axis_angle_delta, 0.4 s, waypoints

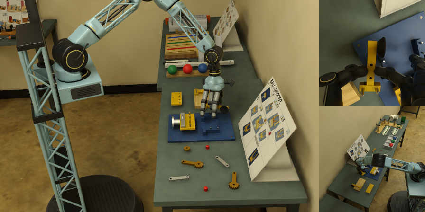R 717 -204 55, -6 -18 -98, -73 -66 17, 11, tips 0 -21 157, 30 100 174, 0 14 159, -30 100 174. Camera -23 -1739 1113, 24 82 -52, 95 -32 -7

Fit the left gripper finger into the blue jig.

position: -2.8 -2.3 1.3; rotation: 0.40 -0.02 0.92 25.5; gripper: 0.0; thumb: 0.0 1.3 -0.7; index: 0.0 -0.5 0.2; middle: 0.0 -2.2 -1.3; ring: 0.0 -0.5 0.2
